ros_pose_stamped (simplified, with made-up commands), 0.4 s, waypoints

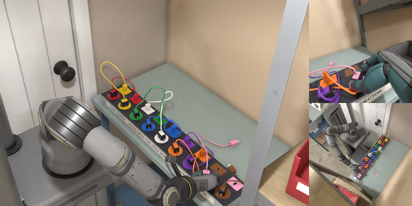R 351 -270 920, 61 56 -56, 69 -72 3, 10, tips 13 23 104, 13 54 105, 6 38 53. Base. Camera -251 -778 1838, 48 59 -65, 78 -62 1
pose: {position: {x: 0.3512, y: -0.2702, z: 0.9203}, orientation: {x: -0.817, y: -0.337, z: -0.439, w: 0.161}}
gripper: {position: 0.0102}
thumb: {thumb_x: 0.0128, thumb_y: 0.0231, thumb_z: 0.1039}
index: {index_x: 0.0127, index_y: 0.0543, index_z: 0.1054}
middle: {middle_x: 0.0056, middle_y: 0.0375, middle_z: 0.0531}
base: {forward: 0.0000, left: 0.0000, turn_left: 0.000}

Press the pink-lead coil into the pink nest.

pose: {position: {x: 0.3511, y: -0.2699, z: 0.9170}, orientation: {x: -0.821, y: -0.330, z: -0.436, w: 0.167}}
gripper: {position: 0.0000}
thumb: {thumb_x: 0.0158, thumb_y: 0.0507, thumb_z: 0.0923}
index: {index_x: 0.0182, index_y: 0.0261, index_z: 0.0921}
middle: {middle_x: 0.0056, middle_y: 0.0371, middle_z: 0.0534}
base: {forward: 0.0000, left: -0.0001, turn_left: 0.000}
